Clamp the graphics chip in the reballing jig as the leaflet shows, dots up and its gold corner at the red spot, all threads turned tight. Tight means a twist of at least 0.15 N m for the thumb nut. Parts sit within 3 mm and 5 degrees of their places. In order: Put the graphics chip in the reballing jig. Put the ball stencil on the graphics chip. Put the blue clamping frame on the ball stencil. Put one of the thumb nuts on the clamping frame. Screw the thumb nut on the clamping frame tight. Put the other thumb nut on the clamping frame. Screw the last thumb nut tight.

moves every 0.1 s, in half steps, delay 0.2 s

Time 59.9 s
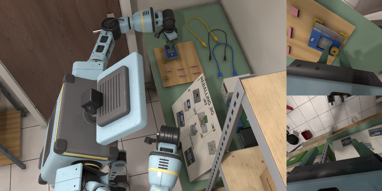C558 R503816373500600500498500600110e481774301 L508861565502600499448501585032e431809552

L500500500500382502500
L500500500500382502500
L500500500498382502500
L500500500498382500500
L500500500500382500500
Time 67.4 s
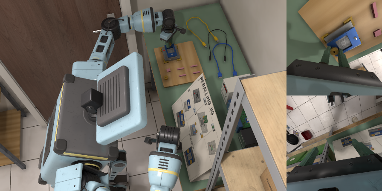C558 R503816373500600500498500600110e481774301 L508862565501600499430500428025e431809552

L500500500502610498500
L500500500502610498500
L502500500500610498500
L502500500500610498500e500494502
L502500500500610498500
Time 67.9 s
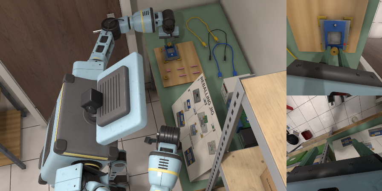C558 R503816373500600500498500600110e481774301 L507862565502600500402502521025e431809552

L502500500500610498500
L502500500500610498500
L502500500500610498500
L502500500500610496500
L502500500500610496500
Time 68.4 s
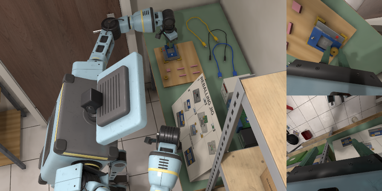C558 R503816373500600500498500600110e481774301 L507862565501600499457502590025e431809552

L502500500502610498500
L502500500502612498500
L502500498502612498500e500494502
L502500498502610498500
L502500498502610498500
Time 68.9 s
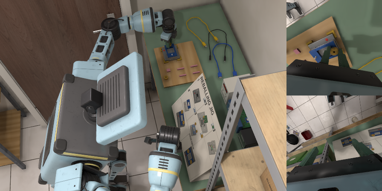C558 R503816373500600500498500600110e481774301 L507862565502600498555500584025e430809552

L502500498502610498500
L502500498500610498500
L500500498500608498500
L500500498500598498500
L500500498500586498500
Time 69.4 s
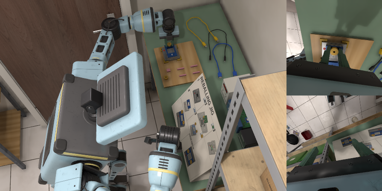C558 R503816373500600500498500600110e481774301 L508862565501600499600499497025e431809552

L500500498500570498500
L502500500500558498500
L502500502500548498500
L502500500500540498500
L500500500500524500500
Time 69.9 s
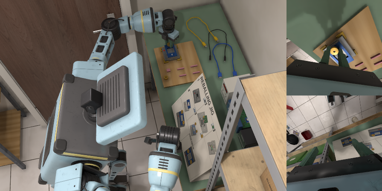C558 R503816373500600500498500600110e481774301 L507862565501600498572498431024e431809552

L500500500500510500500
hold
hold
L500500500500502500511
hold
